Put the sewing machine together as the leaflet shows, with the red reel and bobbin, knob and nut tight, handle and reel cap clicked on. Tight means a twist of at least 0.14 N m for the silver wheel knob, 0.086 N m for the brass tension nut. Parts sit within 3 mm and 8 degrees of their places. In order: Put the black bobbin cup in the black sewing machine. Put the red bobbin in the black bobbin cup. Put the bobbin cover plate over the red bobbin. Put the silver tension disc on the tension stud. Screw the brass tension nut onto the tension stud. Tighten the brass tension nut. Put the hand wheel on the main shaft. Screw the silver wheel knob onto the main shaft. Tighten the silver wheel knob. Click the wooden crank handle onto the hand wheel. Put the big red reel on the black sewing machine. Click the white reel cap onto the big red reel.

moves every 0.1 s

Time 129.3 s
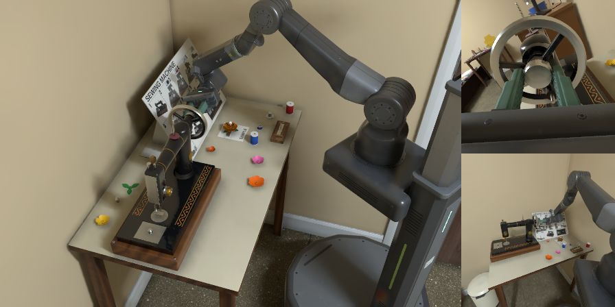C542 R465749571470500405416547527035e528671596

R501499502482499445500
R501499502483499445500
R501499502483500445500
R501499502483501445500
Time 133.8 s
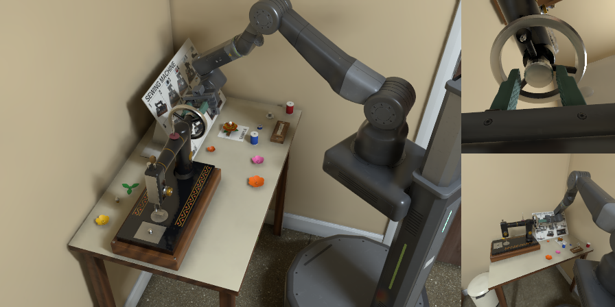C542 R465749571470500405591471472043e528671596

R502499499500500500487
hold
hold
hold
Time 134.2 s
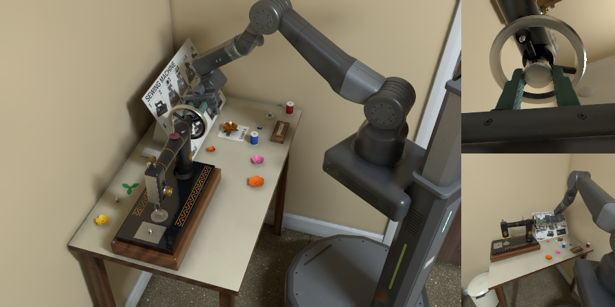C542 R465749571470500405591471472035e528671596

hold
hold
R501499500499500498500
R501499500496500488500
R501499500493500476500
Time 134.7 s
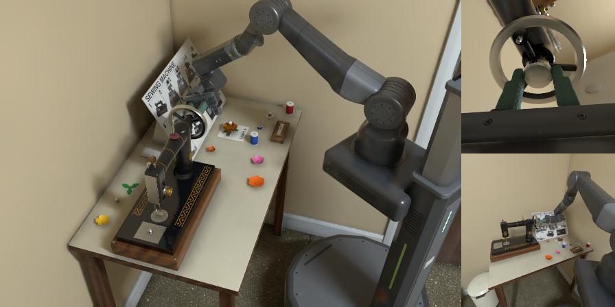C542 R465749571470500405587458473035e528671596

R501499500488500462500
R501499500484500451500
R501499500483500446500
R501499500483500446500
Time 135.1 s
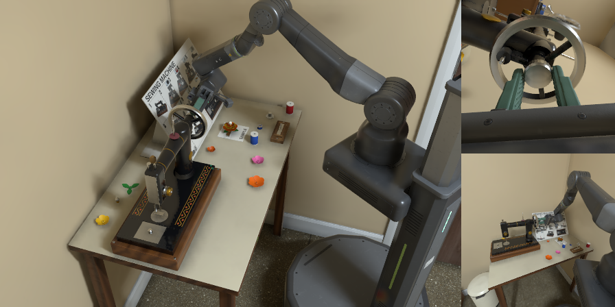C542 R465749571470500404534406490035e528671596

R501499500483500446500
R501499501483500445500
R502499501483500445500
R502499501483500445500
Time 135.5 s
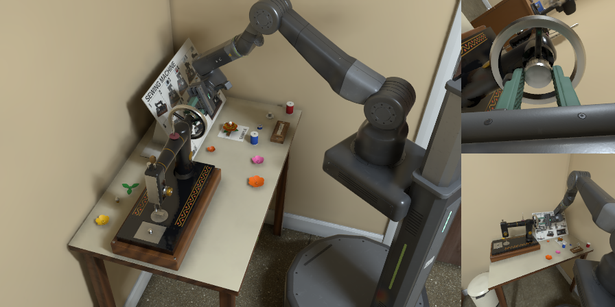C542 R465749571470500405462408512035e528671596

R502499501482500445500
R502499501482500445500
R502499501483500445500
R501499501483500445500
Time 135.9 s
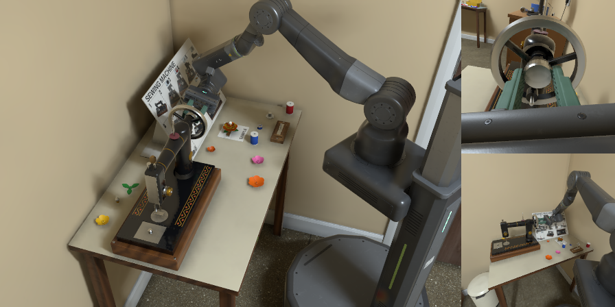C542 R465749570470500405406483529035e528671596

R501499501483500445500
R501499501482500446500
R501499501482500446500
R501499502483500445500
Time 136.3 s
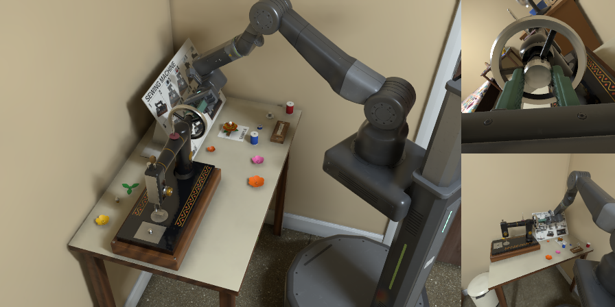C542 R465749570470500405421556524035e528671596

R501499502483500445500
R501499502483500445500
R501499502483500445500
R501499502483500447500
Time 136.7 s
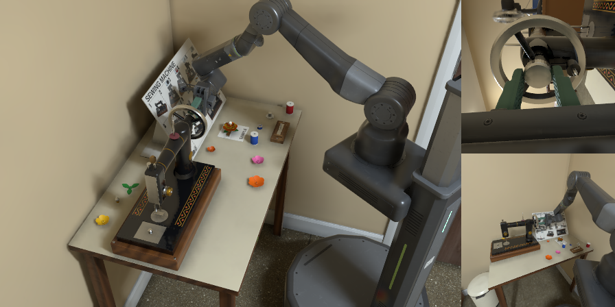C542 R466749570471500404502600499035e528671596

R501499502487501457500
R501499502491501469500
R501499502495500483500
hold
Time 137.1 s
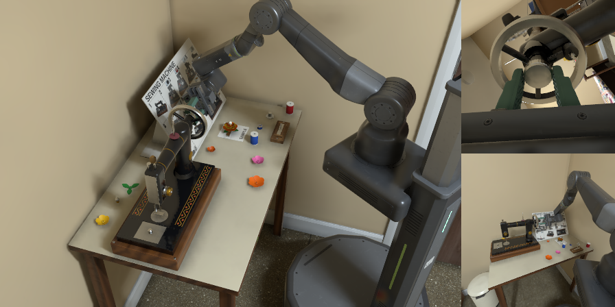C542 R465749570471500404540591487035e528671596

hold
R501499502500500500510
R501499502500500500509
R501499502501501501500
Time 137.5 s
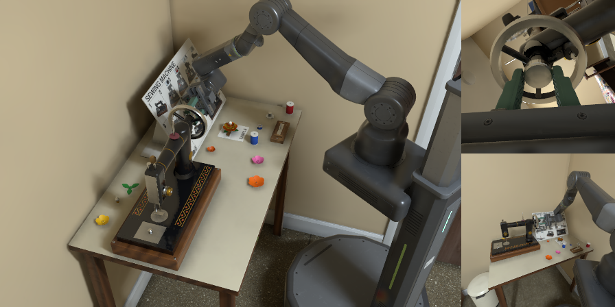C542 R465749570471500404540591487038e528671596

hold
R502499501501500503500
R502499498504500512500
R501499497508500524500
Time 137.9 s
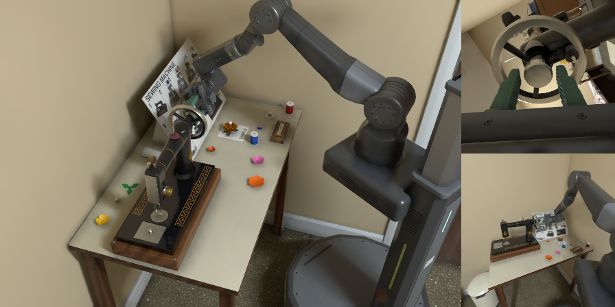C542 R466749571470500405528596491043e528671596

R501499498512500538500
R501499500515500549500
R501499500517500554500
R501499500518500555500
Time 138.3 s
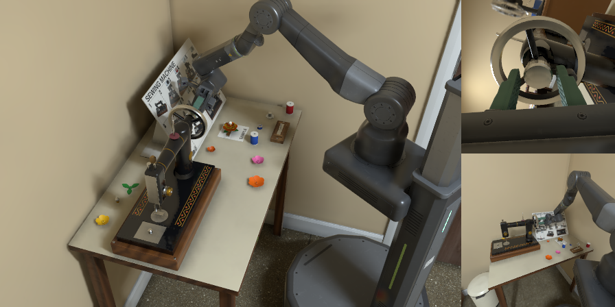C542 R465749571470500405456589514043e528671596

R501499499518500555500
R501499500517500555500
R502499500517500555500
R502499500517500555500
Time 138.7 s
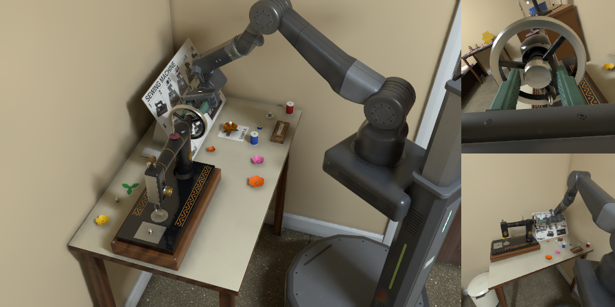C542 R465749570470500405407521529043e528671596

R501499500518500555500
R501499500518500555500
R501499499517500555500
R501499499517500555500
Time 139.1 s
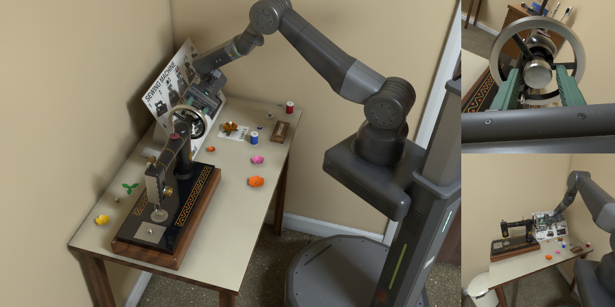C542 R465749570470500405425438524043e528671596

R501499500518500555500
R502499500518500555500
R502499500517500555500
R501499500517500555500
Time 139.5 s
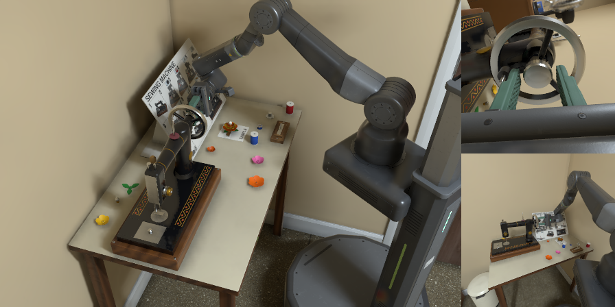C542 R465749570470500405488401504043e528671596

R501499500518500555500
R502499499518500555500
R502499499518500555500
R501499500517500553500
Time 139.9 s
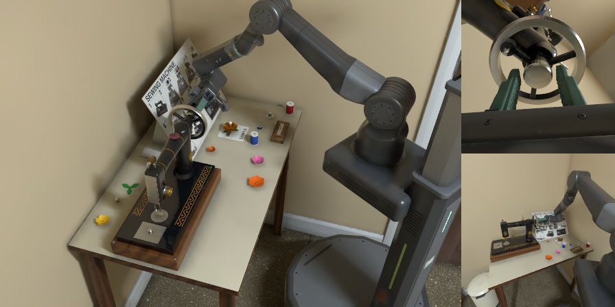C542 R465749570470500405566427479043e528671596

R501499500514500544500
R501499500510500531500
R501499500505500517500
hold
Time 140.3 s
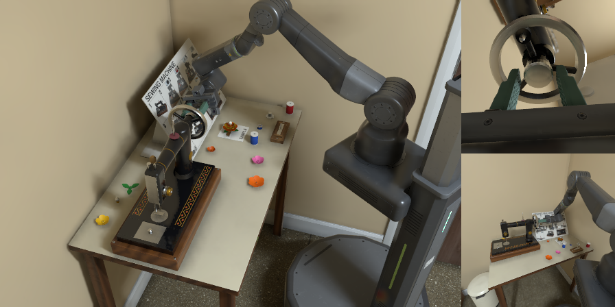C542 R465749570470500405592471472043e528671596

hold
hold
R502499500500500500487
hold
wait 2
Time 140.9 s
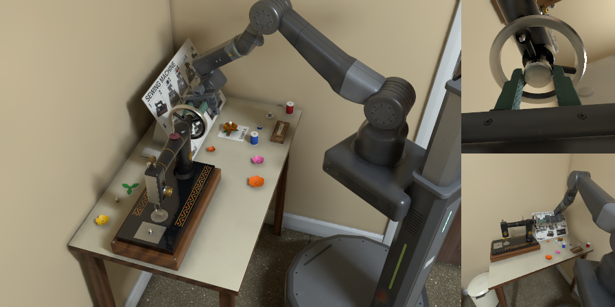C542 R465749571470500405591471472036e528671596

hold
hold
R501499499498500494495
R501499499495500482500
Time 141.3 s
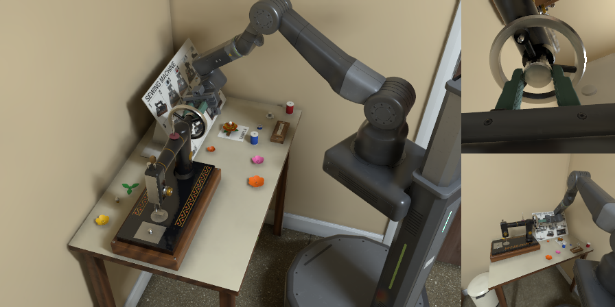C542 R465749571470500405590468472035e528671596

R501499499490500468500
R501499500486500456500
R501499500484500448500
R501499500483500446500
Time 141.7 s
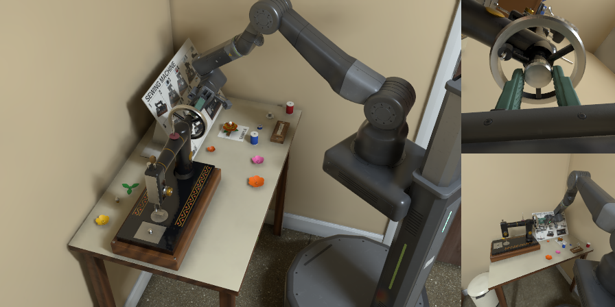C542 R465749571470500404543411486035e528671596

R501499500482500445500
R501499500482500445500
R501499500483500445500
R501499500483500445500
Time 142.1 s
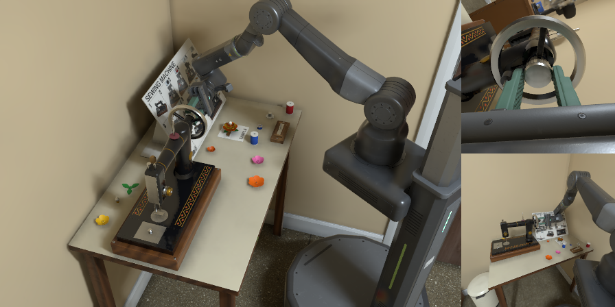C542 R465749570470500404472405509035e528671596

R501499500483500445500
R501499500483500445500
R501499500483500445500
R501499500483500446500
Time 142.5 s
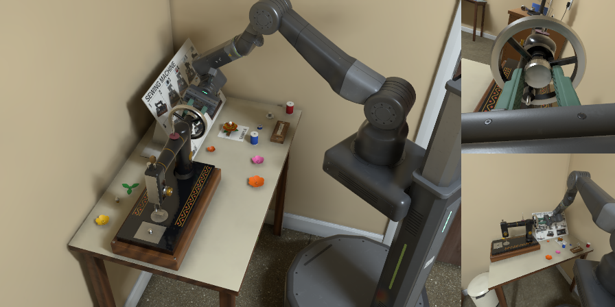C542 R465749570470500404408473528035e528671596

R501499501483500446500
R501499501483500445500
R501499501483500445500
R501499501482500445506
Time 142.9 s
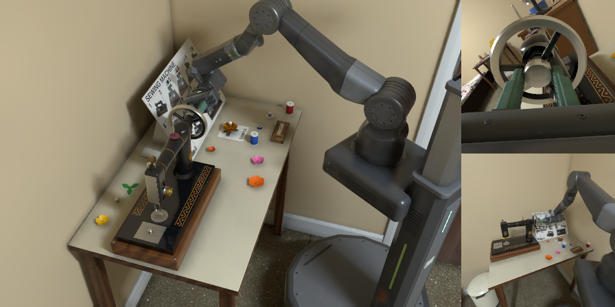C542 R465749570471500404415547526035e528671596

R501499501482500444505
R501499501483500444500
R502499500483500444500
R502499500482500445500
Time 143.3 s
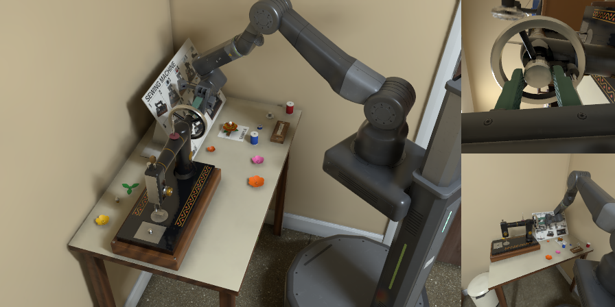C542 R465749571470500405491600503036e528671596

R501499500484500450500
R501499500488500462500
R501499500492500476500
R502499500496500489500
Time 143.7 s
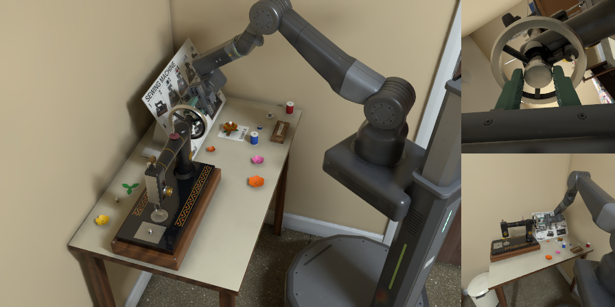C542 R465749571470500405539591488036e528671596

hold
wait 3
R502499500500500500513
hold
hold
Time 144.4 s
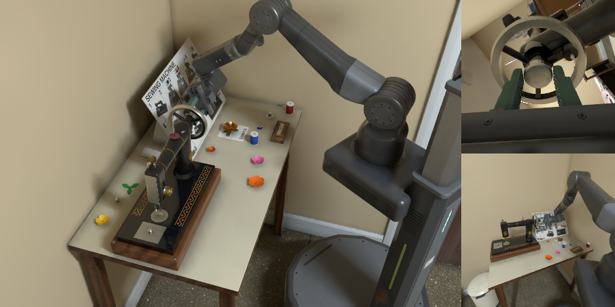C542 R465749571470500405539591487036e528671596

hold
hold
hold
R501499502501500502500
R503499506502500506500
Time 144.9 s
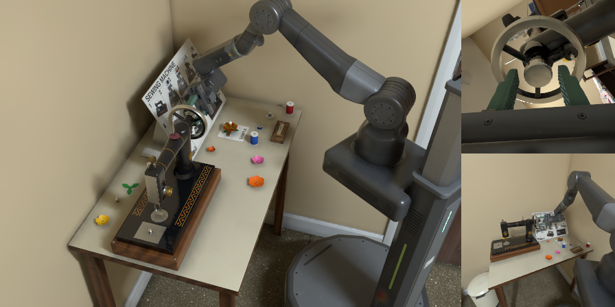C542 R466749571470500405537592488048e528671596

R507496510504499510500
R511492514506499513500
R518483514508498512500
R525472511509496509500
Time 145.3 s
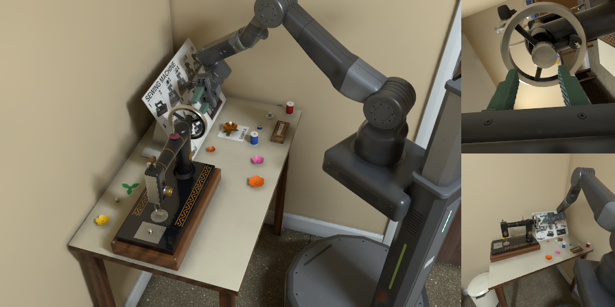C542 R470745577471503404523597496048e532667599

R530461505511494504500
R534453498511494499500
R534451494511494496500
R531455493510495496500
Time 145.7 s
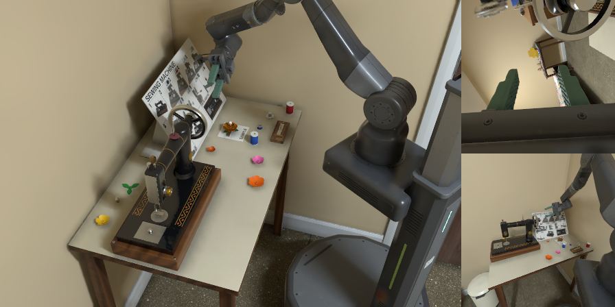C542 R485724577480521404522596516048e544645592

R524465494507496497500
R517476496505497498500
R510486498503498499500
hold
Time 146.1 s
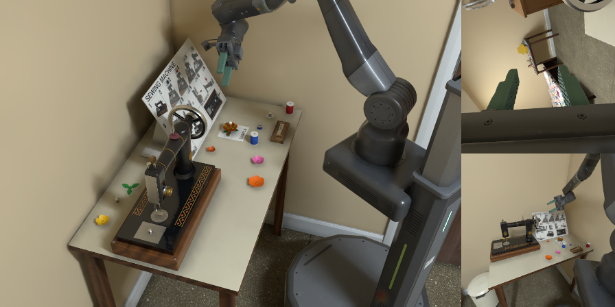C542 R492715575484528405523594524048e553634586

hold
hold
hold
B501501500
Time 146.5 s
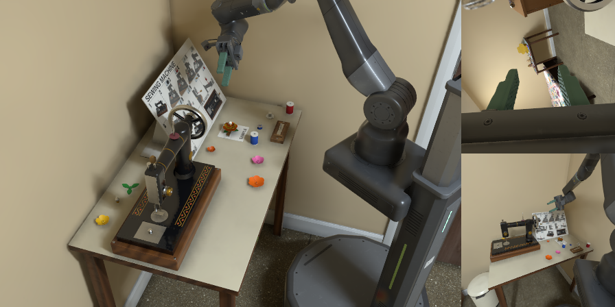C542 R491715575484528405523594524048e553634586

B504507500
B509518500
B514531500
B519541500
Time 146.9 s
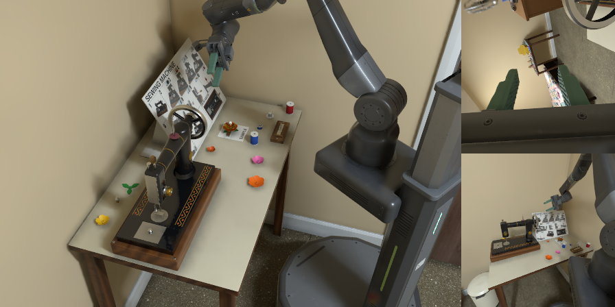C542 R481715573484527405523594523048e545634584

B523548500
B525552500
B526553500
B524551500
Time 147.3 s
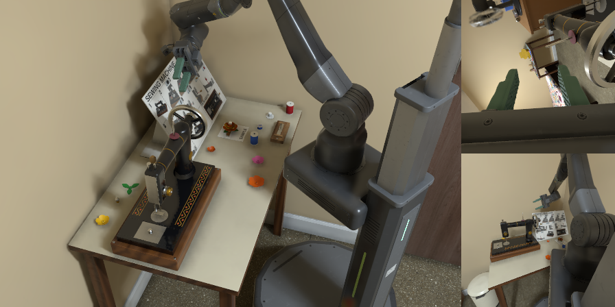C542 R456715567484528405523594524048e521634578

B521545500
B517536500
R503498500500500500500 B512525500
B506512500
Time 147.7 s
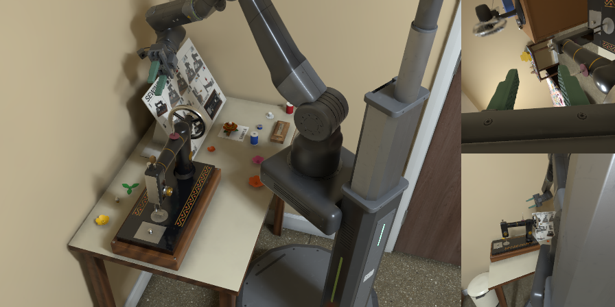C542 R440715563485528405524594524048e503634573

hold
hold
hold
hold
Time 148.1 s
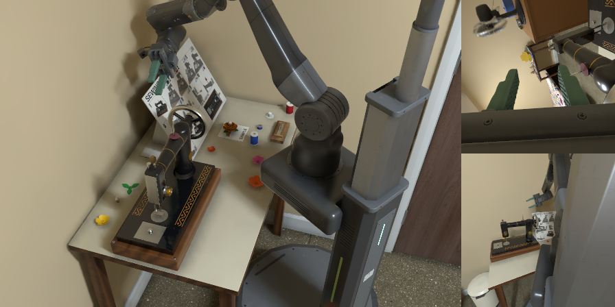C542 R441715563484528405524594524048e502634573

hold
hold
R502499500
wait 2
R501500499
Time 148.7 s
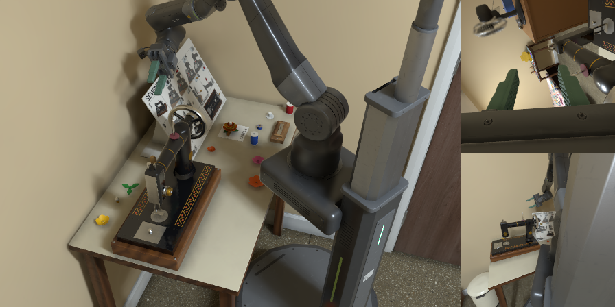C542 R441715563484528405524594524048e502634573

R500504499504499501500
R498509498508497502500
R495516495513495503500
R493524494519493505500
